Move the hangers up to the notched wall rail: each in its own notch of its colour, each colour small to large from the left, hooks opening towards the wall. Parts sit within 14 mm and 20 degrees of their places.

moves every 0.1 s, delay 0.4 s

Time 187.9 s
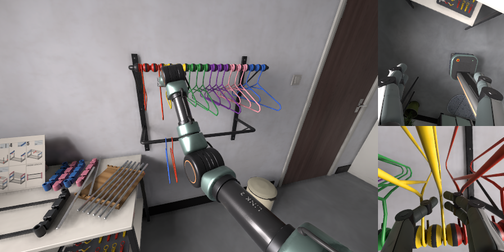C523 R476520433478520595403496478013t500484646i512514647m488514647e514569332 L379574243501600500587500550126t500575645i512426647m488426647e393519165 E470523

hold
hold
hold
R501498498
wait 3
R504498492
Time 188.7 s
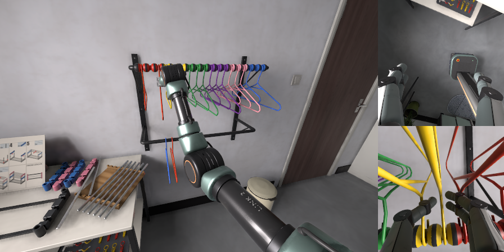C523 R476520433478520595403496478016t500483646i512516647m488517647e514569332 L379574243501600500587500550126t500575645i512426647m488426647e393519165 E470523

R506496483
R507494475
R509493469
R511497466
R513501464
R517510462
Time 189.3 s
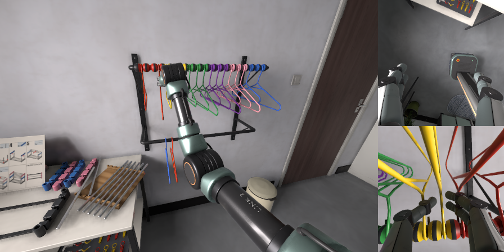C523 R477519430478520595403496478016t500483646i512516647m488517647e514570332 L379574243501600500587500550126t500575645i512426647m488426647e393519164 E470523

R520517460501501500500
R522524459
R521528461
R520533465500501499500
R518538471
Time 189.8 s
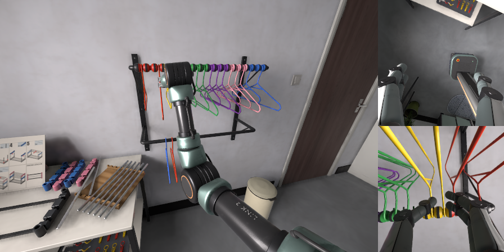C523 R483520411477520595403496478016t500483646i512516647m488517647e512581329 L379574243501600500587500550126t500575645i512426647m488426647e393519165 E470523

R514545480
R509548490
R504550501500500499500
R499549510
R496549515
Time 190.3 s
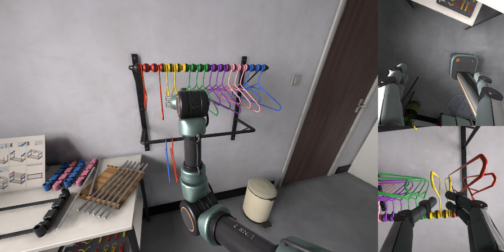C523 R493536391478519596402497479016t500483646i512516647m488517647e512603319 L379574243501600500587500550126t500575645i512426647m488426647e393519165 E470523

R493548519
R492545520501499500500
R492545521
R492545523
R491544523501500500500
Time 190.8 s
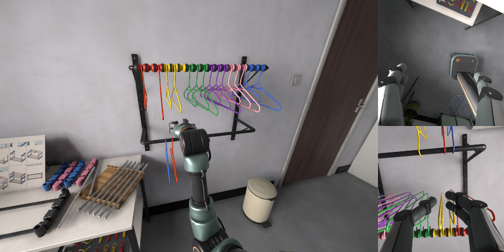C523 R493564392479519596402498479016t500483646i512516647m488517647e521624305 L379574243501600500587500550126t500575645i512426647m488426647e393519165 E470523

R491543523
R490543525
R490542526501499499500
R490541527
R490539529
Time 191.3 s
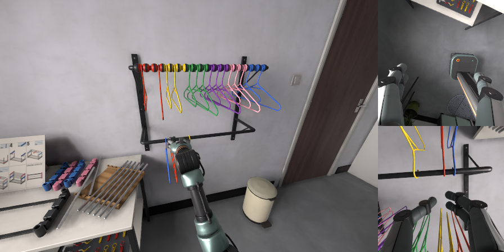C523 R488589405478518596402498478016t500483646i512516647m488517647e530632298 L379574243501600500587500550126t500575645i512426647m488426647e393519165 E470523

R490533529
R492525527
R494516524
R497507514
hold
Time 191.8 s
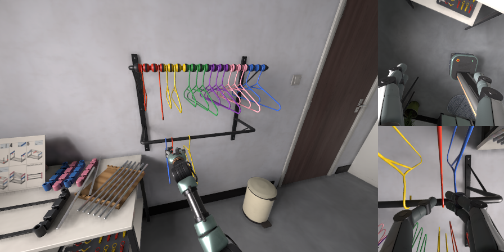C523 R482612420478517596403500478016t500483646i512516647m488517647e532632300 L379574243501600500587500550126t500575645i512426647m488426647e393519165 E470523

hold
hold
R499500506501501500500t500505500i500496500m500495500
R498501512t500506500i500495500m500494500
R498500510500501500500t500506500i500495500m500494500
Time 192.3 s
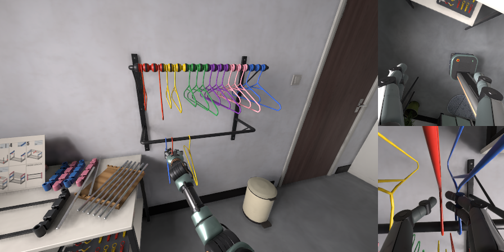C523 R479620430478517596403500478016t500483646i512516647m488517647e530627306 L379574243501600500587500550126t500575645i512426647m488426647e393519165 E470523

Rt500506500i500495500m500494500
Rt500506500i500495500m500494500
Rt500501500i500494500m500498500
Rt500503498i500497499m500497498
Rt500507496i500496497m500494497
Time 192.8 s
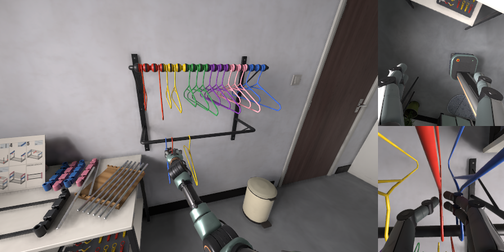C523 R478621434479516596402500479006t500488646i512512647m488512647e528625308 L379574243501600500587500550126t500575645i512426647m488426647e393519165 E470523

Rt500508496
Rt500508497i500496498
R502495499
R502488497m500494498
R503482494500499500500
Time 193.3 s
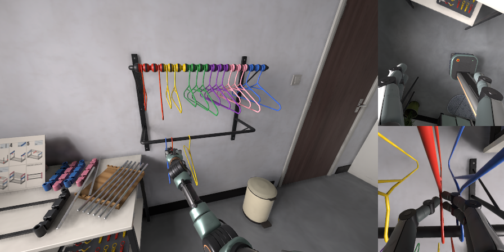C523 R478621434479516596402500479001t500490646i512509647m488509647e528625308 L379574243501600500587500550126t500575645i512426647m488426647e393519165 E470523

R504477490
R506478484500499499500
R507482477499498499500
R508484473
R510482470498499500500
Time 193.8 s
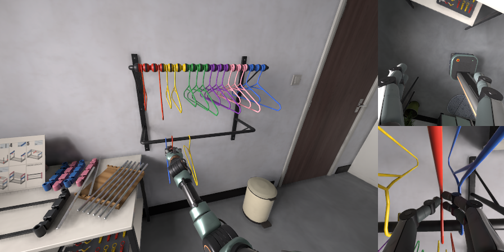C523 R479617432479516596402500478001t500492646i512510647m488509647e529625308 L379574243501600500587500550126t500575645i512426647m488426647e393519165 E470523

R512479466497498500500
R514475463496498500500
R516471460495498500500
R516469461495497499500
R515466461495496499500
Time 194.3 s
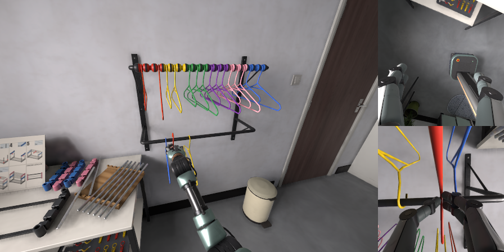C523 R482607420476519595403501476001t500492646i512510647m488509647e531630302 L379574243501600500587500550126t500575645i512426647m488426647e393519165 E470523

R513464463496496500500
R510462465497496500500
R506460467497495500500
R501456469498495501500
R497455472499495502500
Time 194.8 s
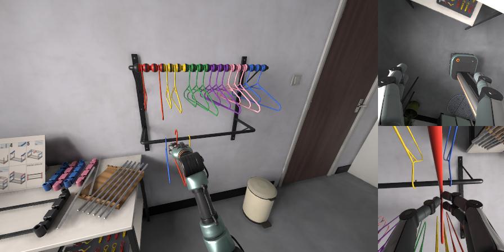C523 R489591399471527592405499470001t500492646i512510647m488509647e534633298 L379574243501600500587500550126t500575645i512426647m488426647e393519165 E470523

R493455474499495502500
R488456477498495501500
R480456483498496500500
R473458489498497500500
R469459498498499500500
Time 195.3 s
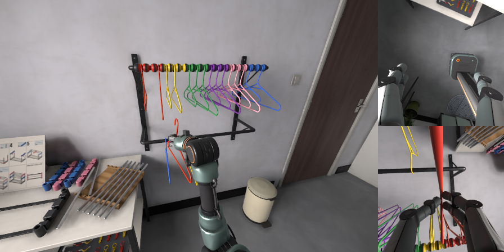C523 R490569381462530588408497462001t500492646i512510647m488509647e526626305 L379574243501600500587500550126t500575645i512426647m488426647e393519165 E470523

R469461508498501499500
R474462519499504499500
R482463528500507500500
R488465534502509501500
R492466537504509501500
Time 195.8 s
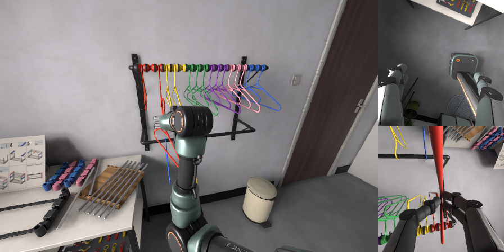C523 R478547374457533584410495456001t500492646i512510647m488509647e501605309 L379574243501600500587500550126t500575645i512426647m488426647e393519165 E470523

R492467539506509501500
R491469540507507501500
R490472540508505501500
R491475541508503500500
R492479539508501500500
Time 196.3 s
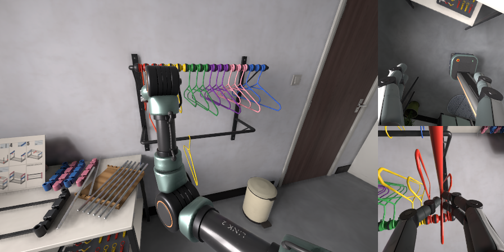C523 R467527389468533589405496468001t500492646i512510647m488509647e496583316 L379574243501600500587500550126t500575645i512426647m488426647e393519165 E470523

R495484532506500500500
R498490522504500500500
Rt500506497i500495498m500493497
R501499502
R502500500501499501500
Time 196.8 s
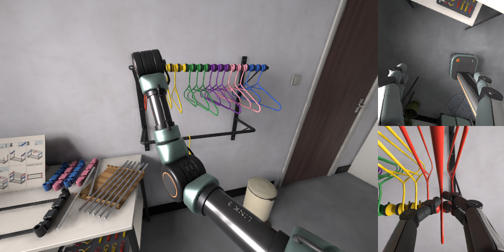C523 R461512411476521595403500476001t500492646i512510647m488509647e500568323 L379574243501600500587500550126t500575645i512426647m488426647e393519165 E470523

hold
hold
R499500512499500499500
R496501524498501498500
R497503524498501498500
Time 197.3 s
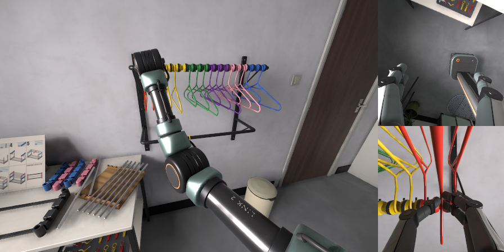C523 R460510417476518595403501476001t500491646i512510647m488509647e502564325 L379574243501600500587500550126t500575645i512426647m488426647e393519165 E470523

R499507516
R500513510
R500517507500500500500
R501516505
R501513503
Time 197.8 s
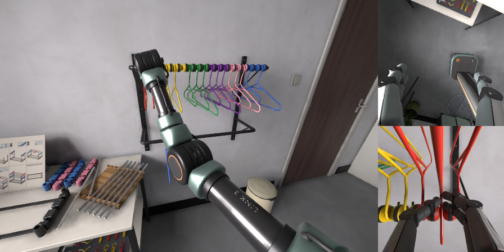C523 R459511425477520595403502476001t500491646i512510647m488509647e504558326 L379574243501600500587500550126t500575645i512426647m488426647e393519165 E470523

R502507501
hold
R502499499
hold
Rt500505498i500496499m500495498
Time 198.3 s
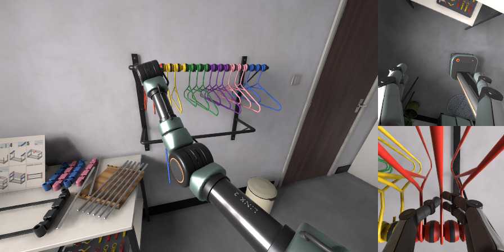C523 R458519429477520595403503476001t500491646i512510647m488509647e505562326 L379574243501600500587500550126t500575645i512426647m488426647e393519165 E470523

Rt500502499i500499499m500498499
R502499499t500499500i500501500m500501500
Rt500498500i500502500m500502500
Rt500497500i500503500m500503500
R502499499t500496500i500504500m500504500
Rt500494500i500505500m500506500
Rm500504500
Ri500502500
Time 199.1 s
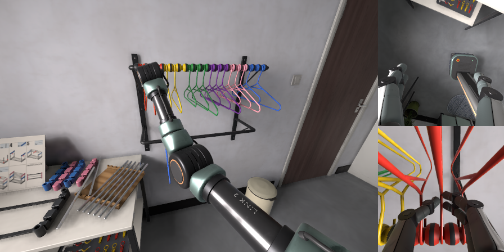C523 R458520429477521595403503476005t500489646i512511647m488511647e505562326 L379574243501600500587500550126t500575645i512426647m488426647e393519165 E470523

hold
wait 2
R504498492
R506496483
R508494475
R509492470
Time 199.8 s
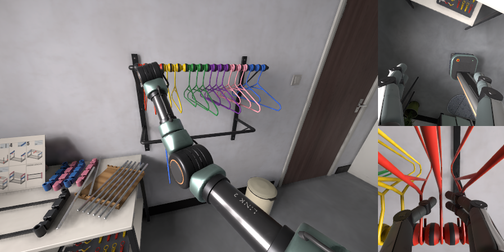C523 R458520429477521595403503476016t500483646i512516647m488516647e505563326 L379574243501600500587500550126t500575645i512426647m488426647e393519165 E470523

R514496466
R520501465
R528508464499501500500
R535514462
R537520465
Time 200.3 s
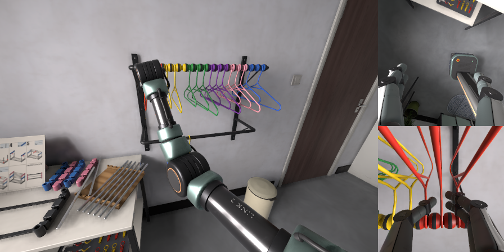C523 R460518419477520595403503476016t500483646i512516647m488516647e502569324 L379574243501600500587500550126t500575645i512426647m488426647e393519165 E470523

R538525467500501500500
R537530471
R536535475499502501500
R532541483
R529547490
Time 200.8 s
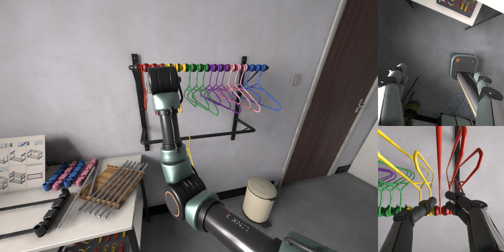C523 R475523399477521595403503476016t500483646i512516647m488516647e501586320 L379574243501600500587500550126t500575645i512426647m488426647e393519165 E470523

R524550501500501500500
R520551510
R516549518501501500500
R514548522
R512548524
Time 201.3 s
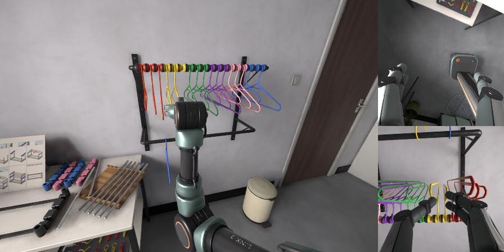C523 R492544387479521596402502478016t500483646i512516647m488516647e510608313 L379574243501600500587499550126t500575645i512426647m488426647e393519165 E470523

R511548526500500501500
R510546527501500501500
R509546528
R509545528
R509545529501500501500
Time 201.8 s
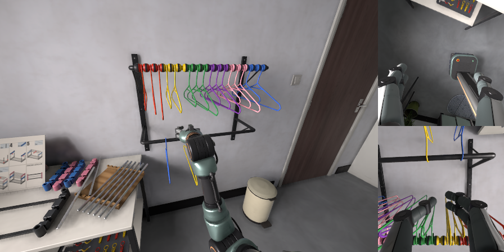C523 R500571397480520596402502479016t500483646i512516647m488516647e536628308 L379574243501600500587500550126t500575645i512426647m488426647e393519165 E470523

R508543530
R507543532
R505540534
R503535534
R500528532501500500500
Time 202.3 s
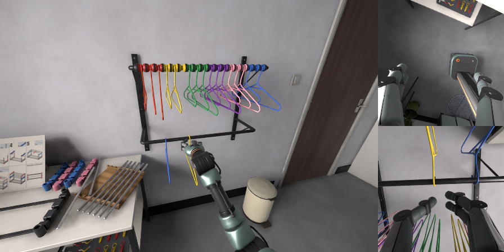C523 R505597413480518596402501479016t500483646i512516647m488516647e553632303 L379574243501600500587500550126t500575645i512426647m488426647e393519165 E470523

R498518527
R498508515
hold
hold
hold
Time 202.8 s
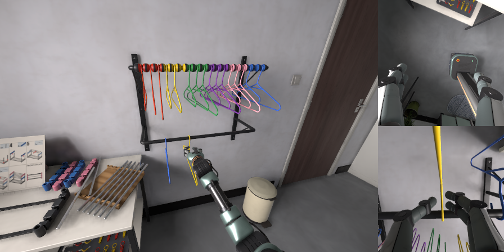C523 R507617430480518596402500480016t500483646i512516647m488516647e553630307 L379574243501600500587500550126t500575645i512426647m488426647e393519165 E470523

R498500507500500501500t500505500i500496500m500495500
R495501514t500506500i500495500m500494500
R496500511t500506500i500495500m500494500
R499500503t500506500i500495500m500493500
Rt500506500i500495500m500494500
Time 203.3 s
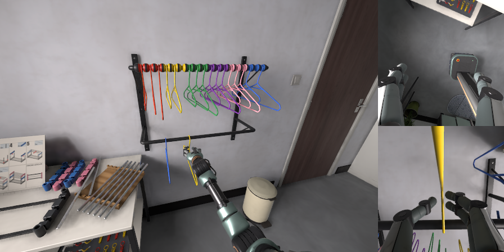C523 R506620436480517597402501480016t500483646i512516647m488516647e551628309 L379574243501600500587500550126t500575645i512426647m488426647e393519165 E470523

Rt500501500i500495500m500498499
Rt500503498i500498499m500496498
Rt500507497i500496498m500494497
Rt500509496m500493497
Ri500496498
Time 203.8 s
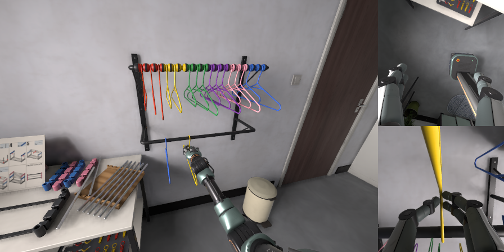C523 R505621440480517597402500480002t500490646i512510647m488509648e549626312 L379574243501600500587500550126t500575645i512426647m488426647e393519165 E470523

Rt500507497i500495498
R500499500
hold
hold
hold
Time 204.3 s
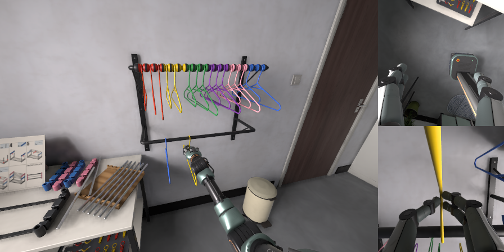C523 R505621440480517597402500480001t500491646i512510647m488509647e549626312 L379574243501600500587500550126t500575645i512426647m488426647e393519165 E470523

R502492497500499500500
R502484495
R504478492499499499500
R505477488
R506480481
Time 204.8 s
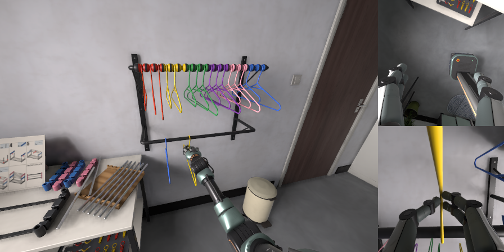C523 R504621440480517596402500479001t500491646i512509647m488509647e548626312 L379574243501600500587500550126t500575645i512426647m488426647e393519165 E470523

R507483474499499499500
R508482470498499499500
R509479467497500499500
R508474463495499499500
R508469458493499499500
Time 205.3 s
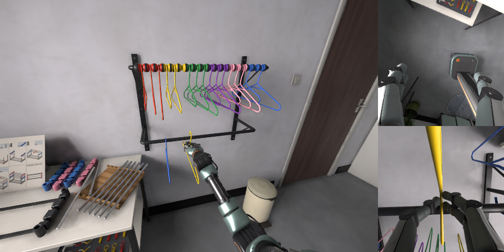C523 R506610433478518596402501478001t500491646i512509647m488508647e552627311 L379574243501600500587500550126t500575645i512426647m488426647e393519165 E470523

R508466457492499498500
R507463457492499498500
R506462460493499498500
R505460462494499499500
R504457466495499499500
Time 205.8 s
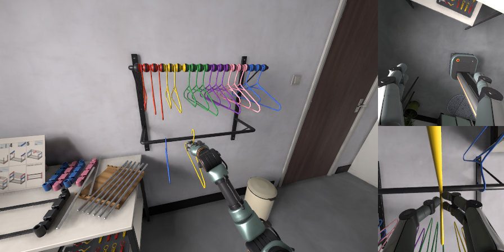C523 R510597412477528593403501476001t500491646i512509647m488508647e562629307 L379574243501600500587500550126t500575645i512426647m488426647e393519165 E470523

R503454471496499499500
R499450481499499500500
R496446492502499501500
R493447504505500502500
R491450513506501502500
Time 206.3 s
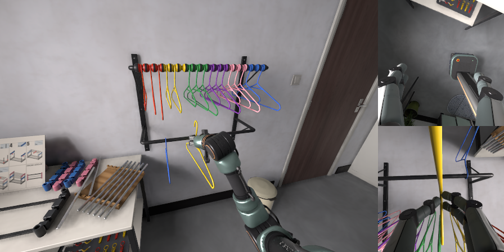C523 R512576392476539589404501474001t500491646i512509647m488508647e563622316 L379574243501600500587500550126t500575645i512426647m488426647e393519165 E470523

R490451518506501502500
R489452521505501501500
R489454524505501501500
R489455527505502501500
R490457530505502501500
